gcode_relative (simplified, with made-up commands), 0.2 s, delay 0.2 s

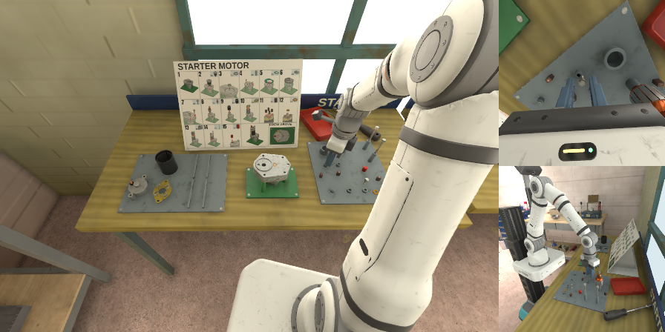R 520 11 36, 0 0 -100, 95 -32 0, 24. Camera -3 167 605, 60 14 -79, 23 -97 0

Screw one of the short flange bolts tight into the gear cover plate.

G91 G1 X-0.1 Y0.0 Z-0.7 A0.0 B0.1 C0.0 S0.0
